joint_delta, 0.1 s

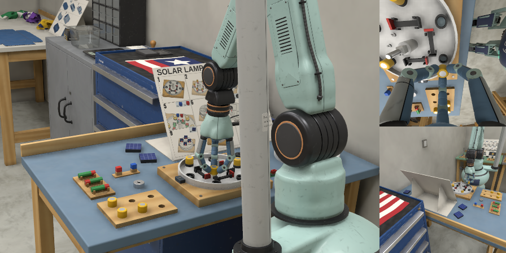R joints 4 5 141 3 25 -147, 278 -19 85, 0 1 -100, -77 64 1, 19, tips 0 -17 146, 15 8 146, -15 8 146. Torso joints 256. Base. Camera -664 842 655, 73 -60 -34, -62 -78 4

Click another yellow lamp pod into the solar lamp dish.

R518508506496487455485t500509496i486492492m513493493
